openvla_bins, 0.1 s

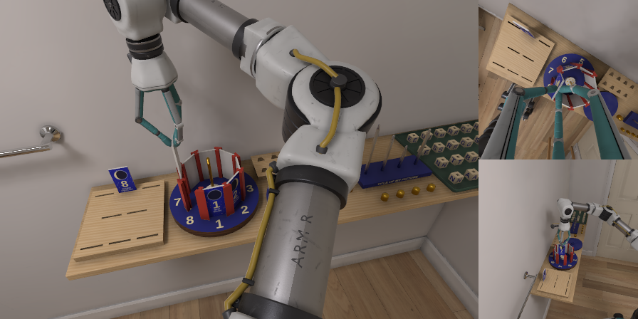R -149 -41 648, 7 73 68, 98 -18 9, 0, tips 0 -8 199, 4 3 199, -4 3 199. Base. Camera 592, -7 -77 -64

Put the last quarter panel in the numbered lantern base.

128 131 130 128 128 128 41 128 128 128 128 128 128 128 128 128 128 128 128
